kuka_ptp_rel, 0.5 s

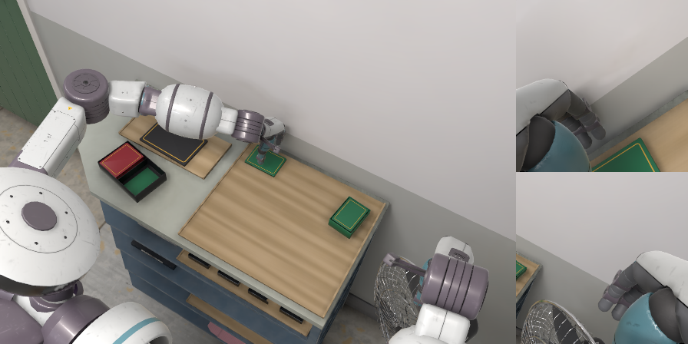R joints 46 95 18 103 94 -88 14, 565 -591 1318, 0 0 -100, 100 0 0, 76, tips 22 10 153, 30 107 155, 6 106 155. L joints 119 26 -100 87 54 -71 77, 877 22 936, 0 4 -100, -99 -11 0, 76, tips 21 -9 153, 30 -106 154, 5 -106 155. Torso joints 430. Base. Camera 6 -549 2267, 47 33 -81, 61 -79 3

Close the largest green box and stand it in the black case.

R: PTP_REL {A1 -0.16, A2 0.18, A3 -0.03, A4 -0.03, A5 0.11, A6 0.20, A7 0.01}
R: GRIP(76.0)
L: PTP_REL {A1 -0.99, A2 -0.19, A3 -0.24, A4 -0.24, A5 -1.26, A6 0.29, A7 0.61}
L: GRIP(77.0)
